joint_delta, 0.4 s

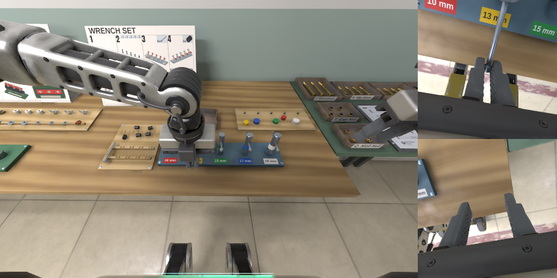R joints 137 93 -124 126 -90 92 -146, 347 -378 165, 21 0 -98, -1 -100 0, 44. L joints 101 23 -105 120 -86 76 -86, 325 43 85, 0 0 -100, -1 -100 0, 9. Torso joints 360. Base. Head 0 50. Camera 117 0 429, 64 0 -77, 0 -100 0

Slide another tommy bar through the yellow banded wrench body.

L497500501478503502473491 B500500500
